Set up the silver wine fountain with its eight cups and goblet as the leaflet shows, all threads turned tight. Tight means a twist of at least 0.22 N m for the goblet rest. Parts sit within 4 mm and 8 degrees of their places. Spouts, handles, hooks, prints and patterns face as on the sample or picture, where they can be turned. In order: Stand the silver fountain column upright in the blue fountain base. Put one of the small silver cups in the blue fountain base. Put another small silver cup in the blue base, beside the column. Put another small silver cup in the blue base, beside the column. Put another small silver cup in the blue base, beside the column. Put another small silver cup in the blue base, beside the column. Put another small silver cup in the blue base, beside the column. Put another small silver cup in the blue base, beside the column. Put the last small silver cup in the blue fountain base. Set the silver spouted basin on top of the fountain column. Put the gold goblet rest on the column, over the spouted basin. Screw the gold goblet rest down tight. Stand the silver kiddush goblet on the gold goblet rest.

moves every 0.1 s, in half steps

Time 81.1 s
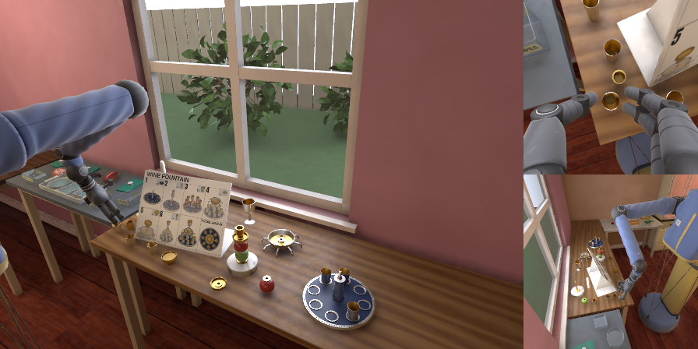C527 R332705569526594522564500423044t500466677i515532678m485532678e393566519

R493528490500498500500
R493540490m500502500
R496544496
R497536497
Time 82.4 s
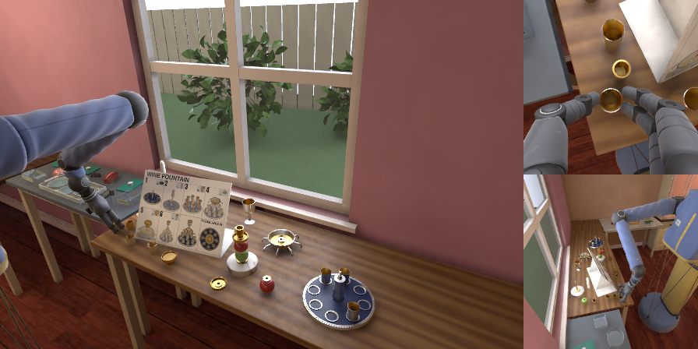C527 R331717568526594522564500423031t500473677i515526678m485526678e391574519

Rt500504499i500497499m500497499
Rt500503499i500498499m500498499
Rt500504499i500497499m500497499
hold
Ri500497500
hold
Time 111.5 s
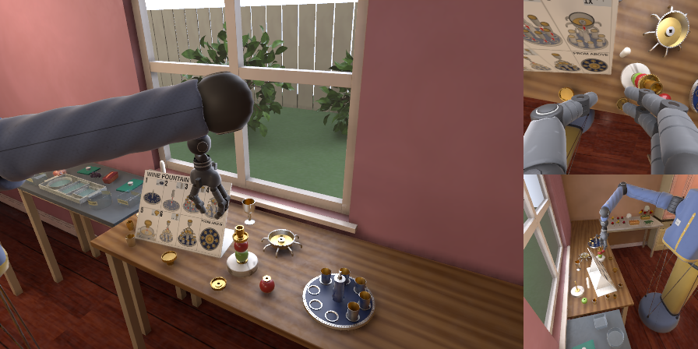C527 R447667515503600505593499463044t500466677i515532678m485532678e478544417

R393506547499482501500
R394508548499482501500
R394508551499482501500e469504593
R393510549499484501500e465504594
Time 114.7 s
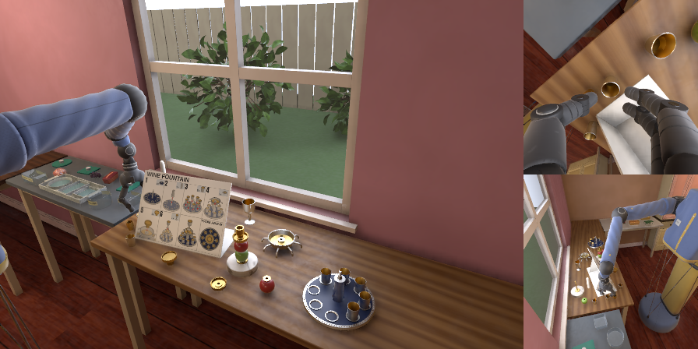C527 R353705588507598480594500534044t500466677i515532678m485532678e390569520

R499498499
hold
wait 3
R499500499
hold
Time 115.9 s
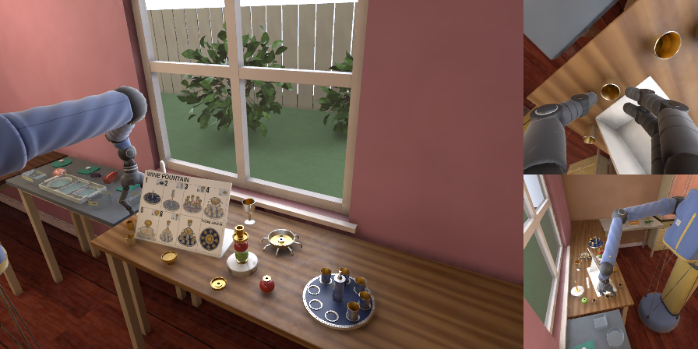C527 R353709588507598480594500534046t500465677i515533678m485534678e390571520

R499540501
R499530499
R499516499
R499506499
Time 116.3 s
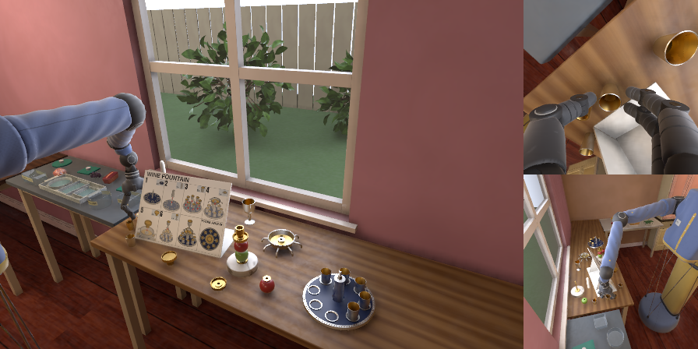C527 R353716588507598480594500534047t500464677i515534678m485534678e388576520

R497502497
hold
hold
hold
Rt500509500i500492500m500491500
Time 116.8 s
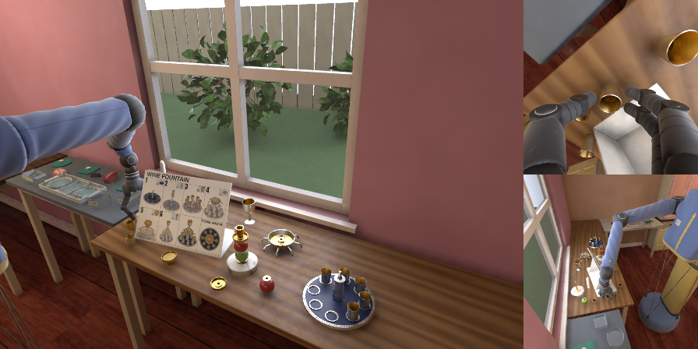C527 R353716588507598481594500534047t500464677i515534678m485534678e388577520

Rt500512500i500488500m500488500
Rt500505500i500497500m500497500
Rt500503499i500497499m500497499
Rt500503499i500497499m500497499
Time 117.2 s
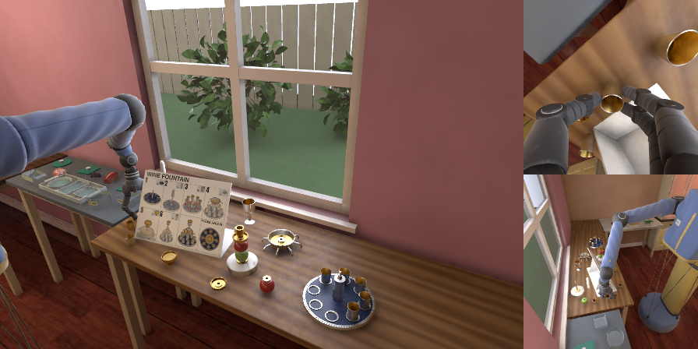C527 R353716588507598481594500534031t500473676i515527678m485526678e388577520

Rt500504499
Rt500502500i500498500m500498500
Ri500501500m500499500
Ri500500501
Rt500502499i500499500m500498499
hold
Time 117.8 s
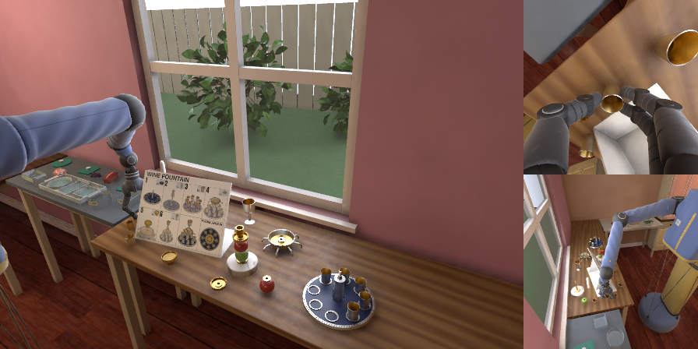C527 R353716588507598481594500534028t500474676i515525678m485525678e388577520

hold
R494480497t500502500m500498500
R486460497
R465444492504502502500
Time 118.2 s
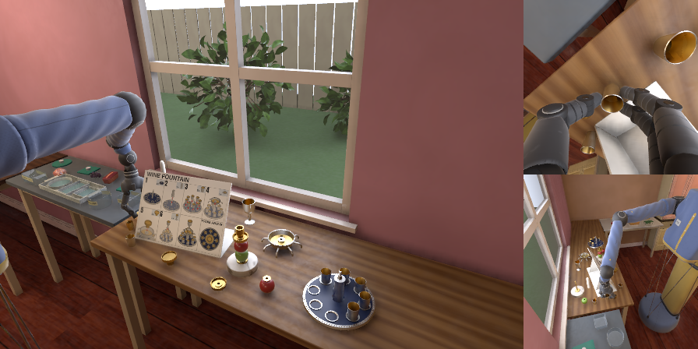C527 R352713588507598481594500534028t500475676i515524678m485525678e389574520

R444440484507504502500
R431438471507506502500
R429438460506508503500
R442444442504514502500
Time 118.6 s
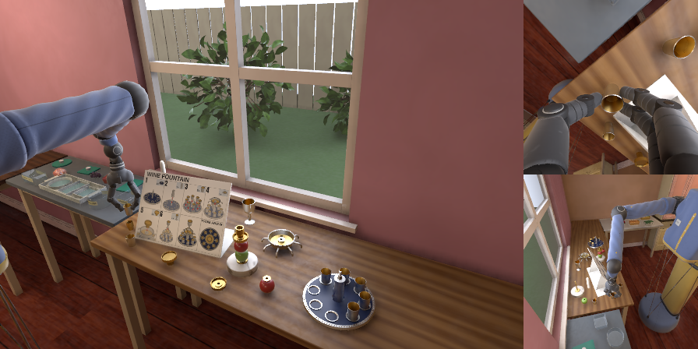C527 R339700583505599486595499530028t500475676i515524678m485525678e393566519

R462450428501520501500e531446487
R494458415500524503500e552444476
R522464407499528501500e577466462
R555472407499528501500e599494447
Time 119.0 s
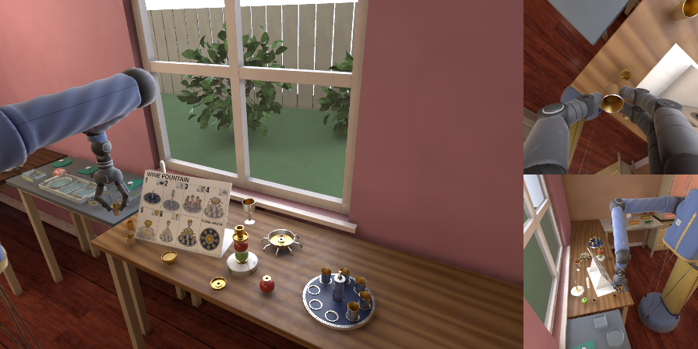C527 R336691566503599487599499514028t500475676i515524678m485525678e405556513

R576478414499528501500e605498439
R588482425499528501500
R594484430499526501500
R595490435500524500500
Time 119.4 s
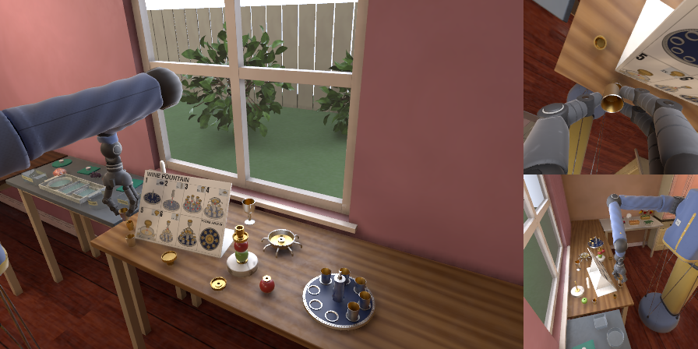C527 R354688550499599487600500495028t500475676i515524678m485525678e427554499

R598488440500522500500
R599490442499522499500
R599490442499524499500
R599492442500524500500e574492413
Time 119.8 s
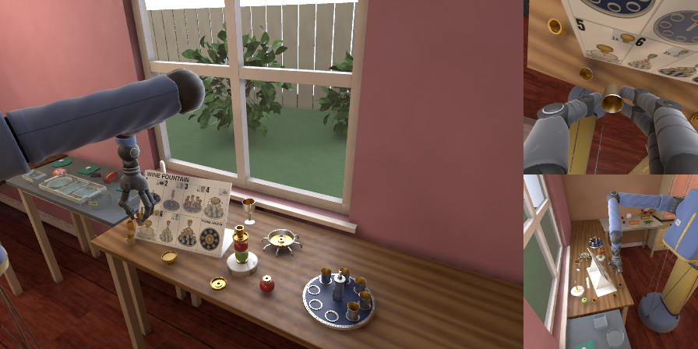C527 R375686538498599488598500478028t500475676i515524678m485525678e446553482

R599492442500524500500
R596490442499524499500
R596490442499524499500
R595492440499522499500
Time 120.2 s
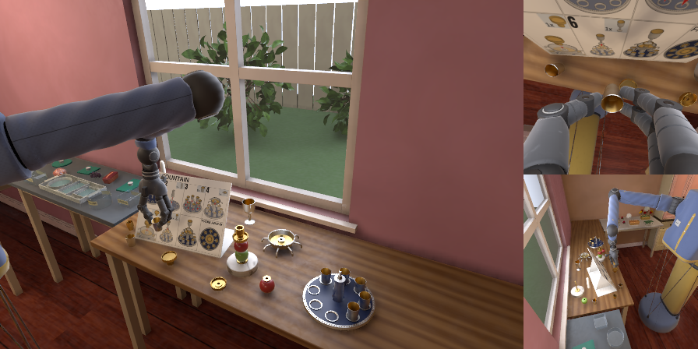C527 R396684526496599489592500462028t500475676i515524678m485525678e461551462

R596492439500524500500e557496397
R595490437501524499500e551494397
R595490437500524497500e548496394
R594490436500522497500e542500394
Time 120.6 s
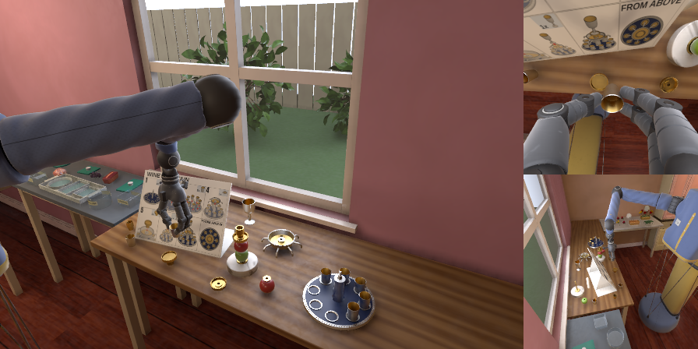C527 R416683513494599491584500446028t500475676i515524678m485525678e472550440

R594490436499524499500e537500393
R594486436500524497500e533498392
R594488436500522497500e527502395
R592488437500522497500e523502396
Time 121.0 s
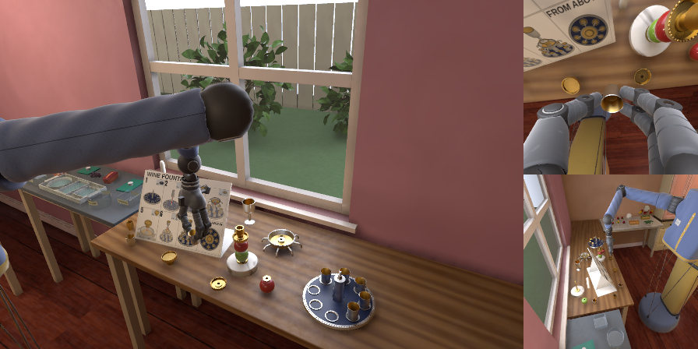C527 R437681499493599492574500433028t500475676i515524678m485525678e479550417

R594490439500524497500e517504401
R598490440500524497500e512504406
R598492443500524497500t500503499m500497499e510506408
R599496447499524499500e506510422
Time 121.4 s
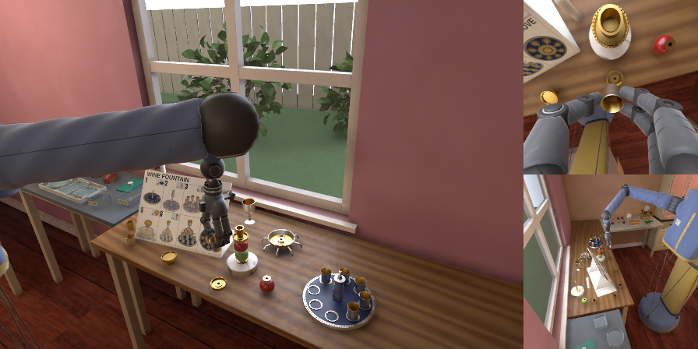C527 R457680487493600494561499421027t500475676i515524678m485525678e482550396

R602500450499524499500e505520427
R606502458499526499500
R606508460499526499500
R607508467500526500500
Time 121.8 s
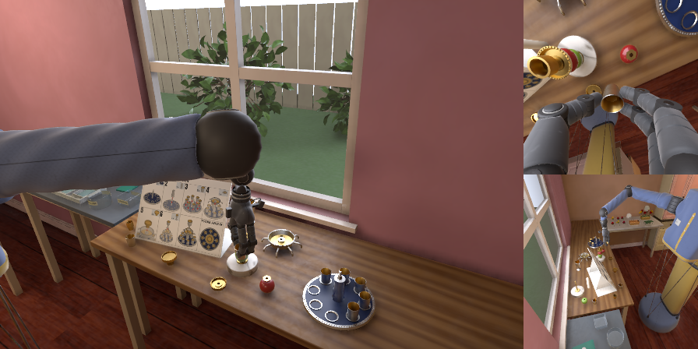C527 R480681478491599495546499411027t500475676i515524678m485525678e482554383

R607510470500528497500
R610510476500530497500e500512492
R608512480500530497500e501506504
R609516487499530496500
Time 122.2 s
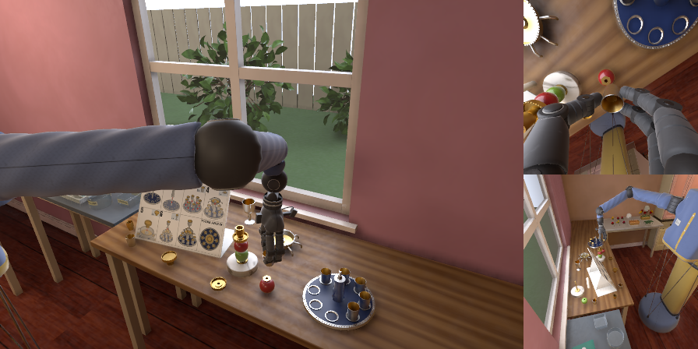C527 R503684472490599497526499403027t500475676i515524678m485525678e482556380

R609520490499530496500
R606530493500526500500
R603538493500524506500
R593550497500518511500
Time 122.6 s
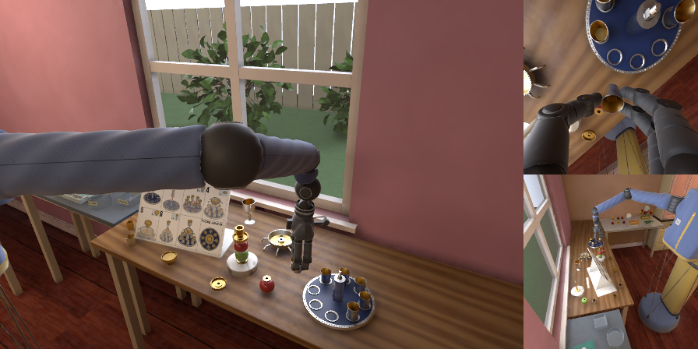C527 R526691470487599498506499400027t500475676i515524678m485525678e483560388

R581556498500514511500
R551560499500508508500
R523554501
R503538500500500500500
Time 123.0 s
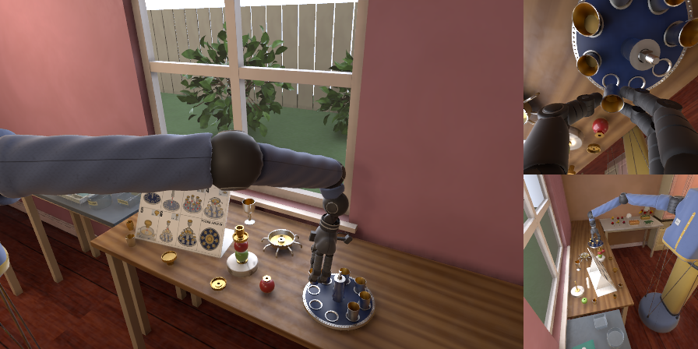C527 R538702470479598499499499400027t500475676i515524678m485525678e482570404

R496520498
R496508498
hold
R496498501
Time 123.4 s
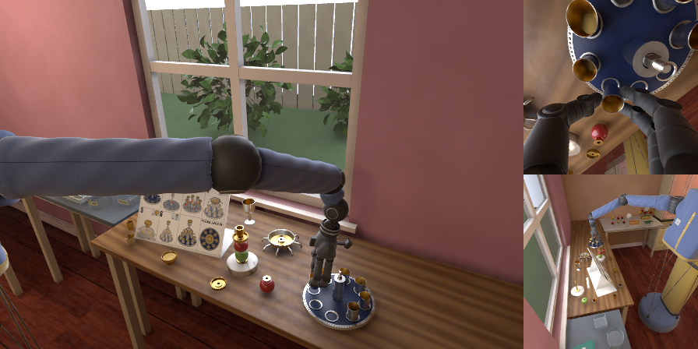C527 R539707470479598499500499400027t500475676i515524678m485525678e482572405

hold
hold
hold
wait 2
R496494498
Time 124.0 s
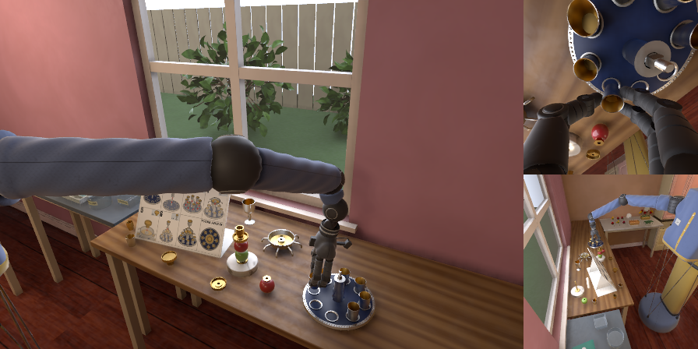C527 R539707470479598499500499400027t500475676i515524678m485525678e482572405

hold
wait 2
R494508500503500500500
R493520501506500500500
R493522498
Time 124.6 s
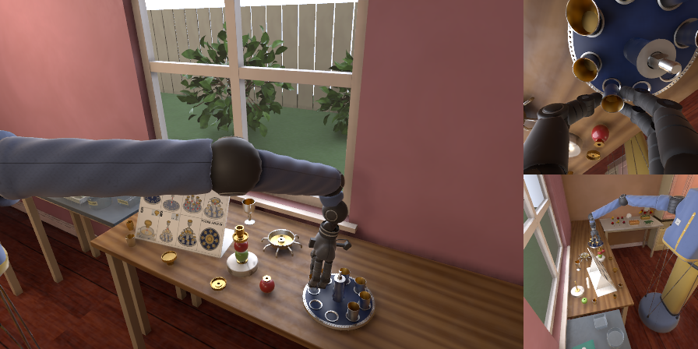C527 R538709470479598500500500400027t500475676i515524678m485525678e482574404

R496516498
R496506498
R496500498
hold
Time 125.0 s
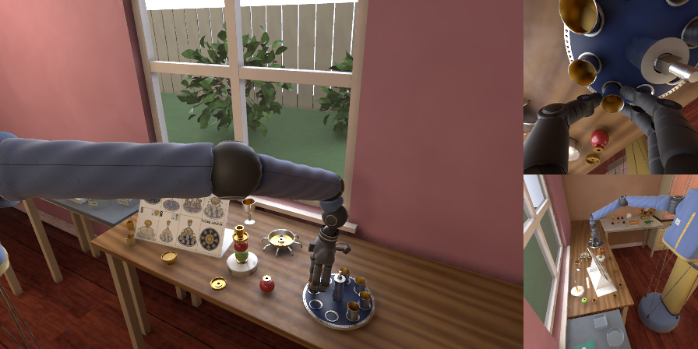C527 R538712470479598501500501400027t500475676i515524678m485525678e481575404

hold
Rt500501500m500498500
R497496500t500499500i500499500m500499500
Rt500498500i500502500m500502500
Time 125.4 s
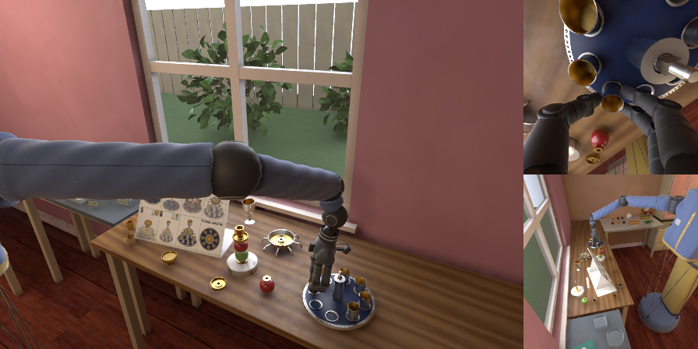C527 R538712470479598501500501400028t500474676i515524678m485525678e481575404

Rt500497500i500503500m500503500
Rt500496500i500505500m500505500
Rt500494500i500506500m500506500
Rt500495500i500505500
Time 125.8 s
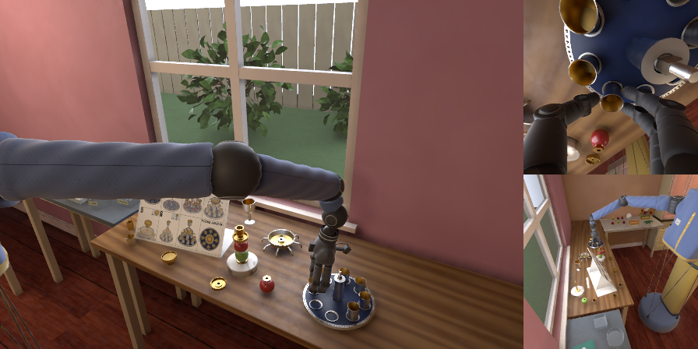C527 R538712470479598501500501400039t500469677i515530678m485530678e481575404

hold
Rt500498500i500502500
hold
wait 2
R496480498
